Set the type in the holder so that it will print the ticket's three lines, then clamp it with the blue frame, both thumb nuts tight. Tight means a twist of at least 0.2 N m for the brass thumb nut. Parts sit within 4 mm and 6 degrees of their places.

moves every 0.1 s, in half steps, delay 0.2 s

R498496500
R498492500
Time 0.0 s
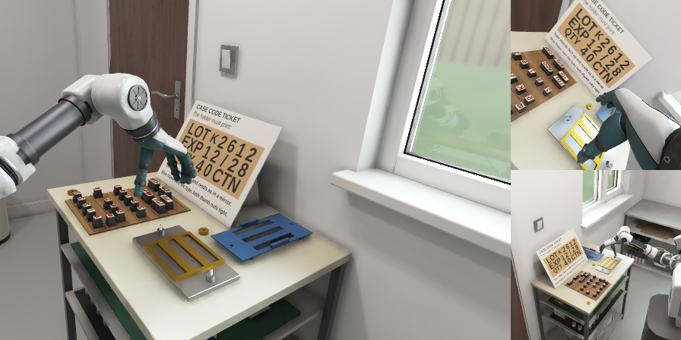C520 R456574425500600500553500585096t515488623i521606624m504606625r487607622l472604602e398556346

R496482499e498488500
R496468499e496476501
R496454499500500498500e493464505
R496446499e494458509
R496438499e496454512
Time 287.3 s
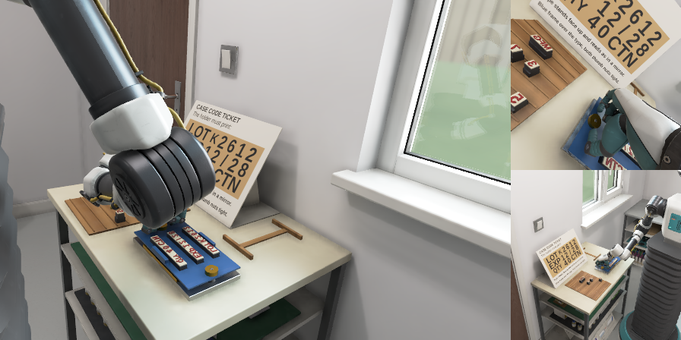C520 R456608435501600499559500580022t516521606i517572607m507544574r490540564l478540558e477537346

R496498499500444502500l501499501
Rm500500501
R498498500502490500500
hold
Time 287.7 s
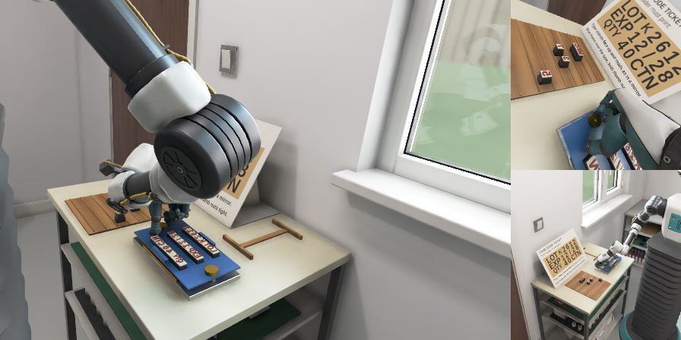C520 R456608435500600499519501598021t517522606i517572607m507544574r490540566l478540559e489526348

hold
R498498500t500505500i501494500
Rt500507500i500497500
Rt500507498i501493498m500500498r500501498l500500499
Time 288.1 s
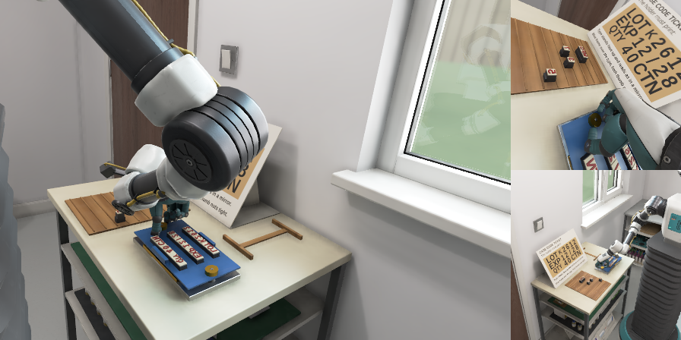C520 R456608435500600500515500599020t517523606i517572608m507544574r490540566l479539559e490525348

R496498501500502500500t501512495i502488494m500500497r500500497l500500497
R496498501500516500500t501516493i503484492m500500497l501500497
R496496501500532500500m500500497r500500497
R496496501500550500500t502517493i503485493m500500497r500500497l501501497
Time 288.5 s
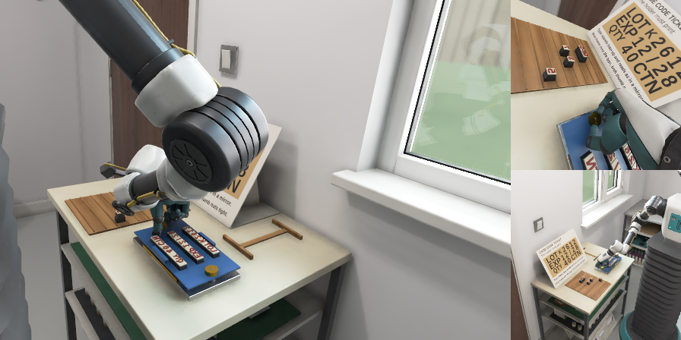C520 R456608435500600500515500599011t517529605i518565606m507544573r490540565l479539558e490525348

R498498502500562500500m500500497r500500497
R498498502500568500500m500500497r500500497
R498500502498570500500t505518492m500500497r500500497l500500498
R498500502498570498500
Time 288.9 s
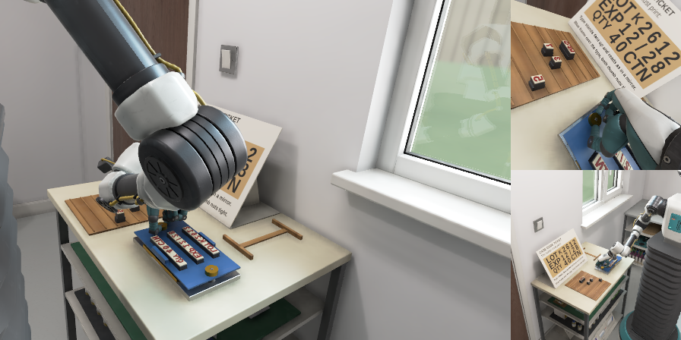C520 R456608435500600500542500591011t514529606i519565607m507544569r490540561l479540555e483532346

R498500502500570498500t507518491m500500497r500501497l500500498
R498500502500570498500
R497500506500570500500
R495500507500570500500t509518492m500501498r499501499l500501499
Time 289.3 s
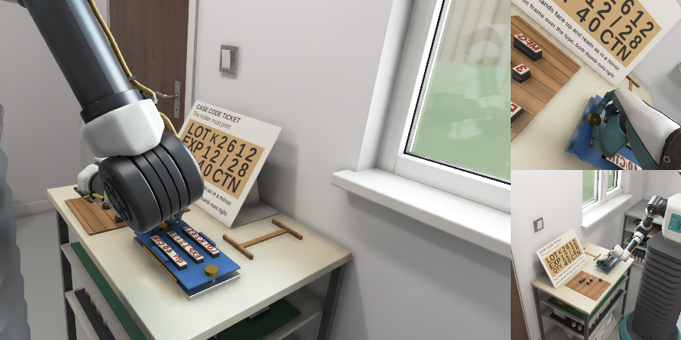C520 R456608434500600500578500563010t512529606i519564607m507544566r491540558l479540553e471541348

R495500507500568498500
R495498507500558498500
R496498510500544500500t512517491i501487493r500502499l500501500
R496498512500526500500t508516492i502485492
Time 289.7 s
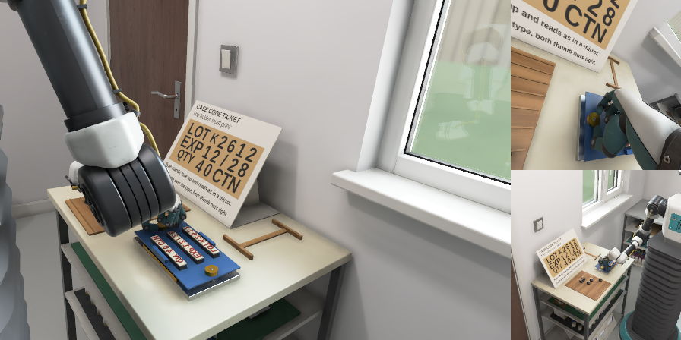C520 R456608433499600500597501523009t510530606i519563606m507545563r490541557l479541551e462546354

R494496511500512500500t504512494i502488495
Rt502506499i501495500
Rt501503500i500497501
Rt501501500i500498501
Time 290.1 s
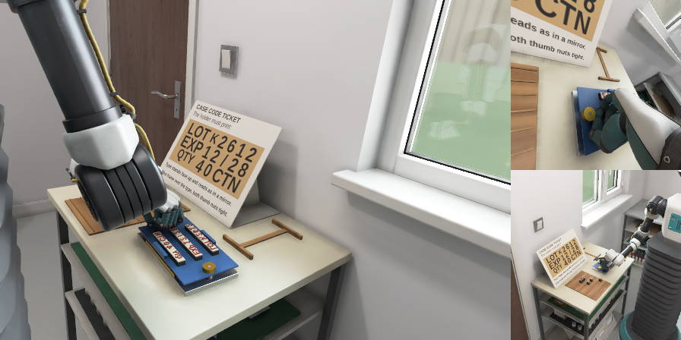C520 R456608434500600500600500503000t518542601i520554602m507545563r490543556l478542551e459548359

Rt501499500i500500501
R497498506t500492503i499507503m500498503r500498503l500500502
R497498506500486500500t500485504i498515504m500499508r500499505l501497505
R497498506500464500500t499484502i497517503m500500506r500498506l501498507
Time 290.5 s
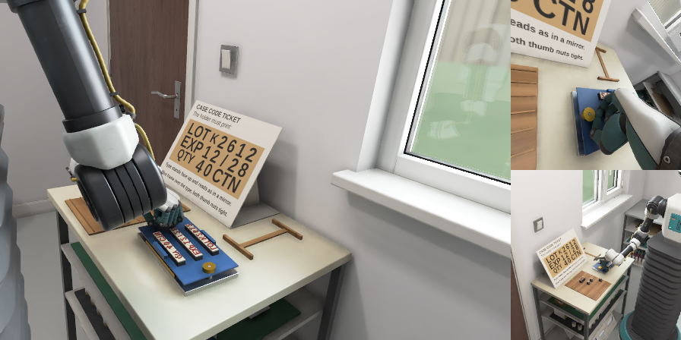C520 R456608434500600500600500502000t518542603i519554604m507545563r490543556l478542551e459548359

R497500504500446498500t499488501i498514501m500500506
R498498502500438500500t499493500i499506500m500500505r500500502l500500504
R498498502500436500500i500501501r500500502
R498496502500436500500i500499501r500500502
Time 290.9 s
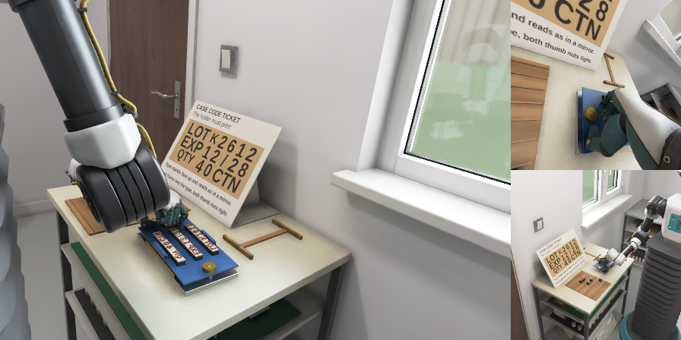C520 R456608435500600500598500521017t517526606i517571607m507544570r490541562l479539558e461547356

R498498500500436500500i500499500r500500502
R498498500500436500500r500500502
R496498501502448500500
R493498503502472500500i500498500r500499501
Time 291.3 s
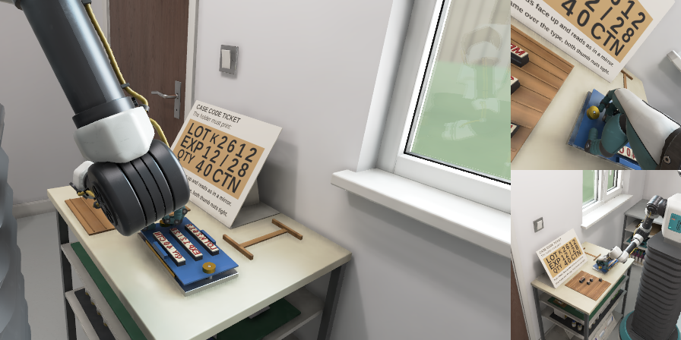C520 R456608435500600499581500559021t516522606i517572608m507543574r490541564l479539560e469542349

R493498503
Ri500496499
hold
R493498505t501505500i500498499
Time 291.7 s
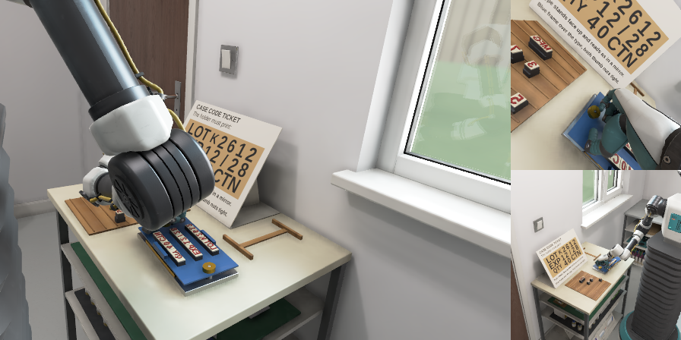C520 R456608435501600500564500577022t516522606i516574608m507543574r490540566l479539560e475538347

R497498518t501507500
R497498530500502502500t500506499i501492498m500500498r500500498l500500498
R499498528t501510496i503486495m500500497r500500497
Rt501513494i503483492m500500497l501500497
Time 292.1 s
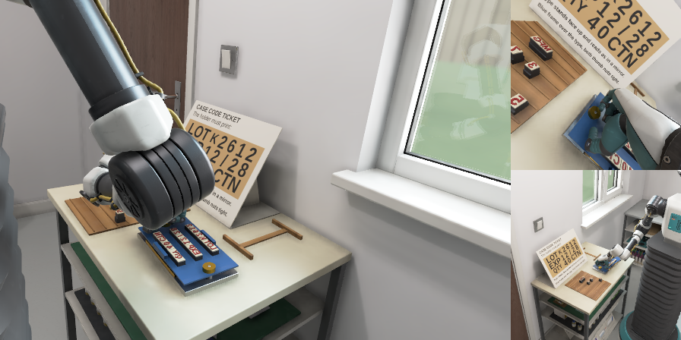C520 R456608436500600500564500577018t517526606i516574608m507543574r490540566l479539560e475538347

Rt502512495i502489495m500500497r500500497
Rt502515494i502488495m500500497r500500497l501501498
Rt502516494i502487494m500500497l500500498
Rt502518493i503485494m500500497r500500497l500500498
